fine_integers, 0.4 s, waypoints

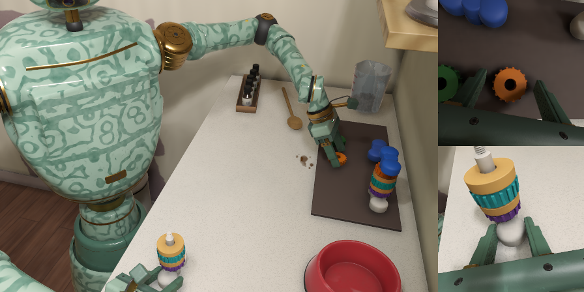R 517 -51 18, -39 82 -42, 90 43 0, 39. L 458 532 30, 43 24 -87, 49 -87 1, 71. Base. Camera 953 -243 667, -66 48 -58, 59 81 0
51689,-5099,1808,-11091,-17557,-7086,3931,45772,53185,3019,-28283,-7450,-7451,7098,0,0,0

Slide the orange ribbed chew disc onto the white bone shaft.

51690,-5120,1845,-11092,-17557,-7094,0,45762,53118,2562,-28285,-7450,-7443,4498,2,-11,-3
